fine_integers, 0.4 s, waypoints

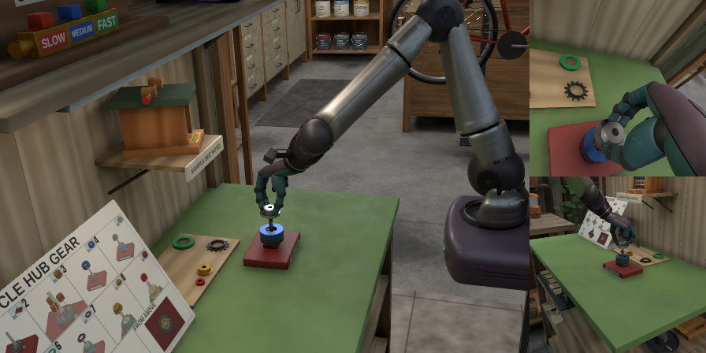R 561 58 130, 13 9 -99, 82 -58 5, 26, tips 15 25 124, 23 65 125, 6 67 125, -10 43 56, -22 42 51. Base. Camera 157 1264 770, 30 -87 -40, -95 -29 -7
56126,5761,12970,-27566,-14373,-2495,2622,1464,2486,12418,2331,6533,12514,568,6682,12466,-1002,4334,5568,-2183,4186,5121,0,0,0

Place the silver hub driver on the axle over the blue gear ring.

56118,5716,9443,-27575,-14363,-2512,1176,1681,4070,12018,2207,5652,12250,633,6280,12359,-1015,4365,5544,-2117,4088,5209,16,23,-2
